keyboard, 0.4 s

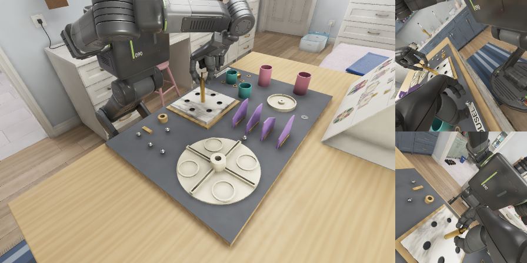R 2 338 652, 1 100 1, -89 0 46, 16, tips 15 32 124, 24 64 125, 6 62 125, -11 43 56, -22 41 51. L 55 407 875, 0 100 0, 65 0 76, 30, tips 15 -24 124, 24 -70 125, 6 -69 125, -10 -40 66, -21 -39 60. Base. Camera 1341, -3 66 75, 100 5 0

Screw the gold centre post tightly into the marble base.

R> a2 w2 q51 thumb 0 -1 0 index 0 -1 0 middle 0 1 0 ring 0 -2 6 little 0 -2 5 L> x1
